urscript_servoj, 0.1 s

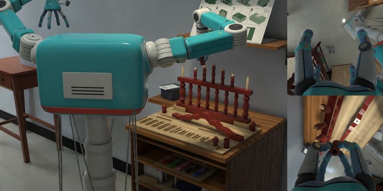R joints 59 91 -41 107 95 -95 -87, 425 -453 348, 15 -6 -99, -48 87 -13, 21, tips 0 -17 123, 17 0 123, 0 18 123, -17 0 123. L joints 104 70 -65 87 -67 115 -44, 439 312 505, 0 0 -100, 0 -100 0, 126, tips 0 73 123, 73 0 123, 0 -73 123, -73 0 123. Torso joints 499. Base. Camera -1501 -368 746, 95 11 -30, 11 -99 -1
servoj([1.0274, 1.5916, -0.7124, 1.8741, 1.6535, -1.6660, -1.5147]) # right
rq_move(212) # right
set_thumb([0.000, -0.017, 0.123]) # right
set_index([0.017, 0.000, 0.123]) # right
set_middle([0.000, 0.018, 0.123]) # right
set_ring([-0.017, 0.000, 0.123]) # right
servoj([1.8226, 1.2293, -1.1316, 1.5254, -1.1689, 1.9992, -0.7603]) # left
rq_move(0) # left
set_thumb([0.000, 0.073, 0.123]) # left
set_index([0.073, 0.000, 0.123]) # left
set_middle([0.000, -0.073, 0.123]) # left
set_ring([-0.073, 0.000, 0.123]) # left
set_torso([0.499])
set_base([0.000, 0.000, 0.0000])

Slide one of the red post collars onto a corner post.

servoj([1.1668, 1.4171, -0.7835, 1.7446, 1.5858, -1.7379, -1.5358]) # right
rq_move(241) # right
set_thumb([0.000, -0.004, 0.116]) # right
set_index([-0.001, 0.000, 0.113]) # right
set_middle([0.000, -0.002, 0.113]) # right
set_ring([0.002, 0.000, 0.113]) # right
servoj([1.8267, 1.2273, -1.1313, 1.5196, -1.1679, 2.0040, -0.7614]) # left
set_torso([0.497])
set_base([0.000, 0.000, -0.0006])
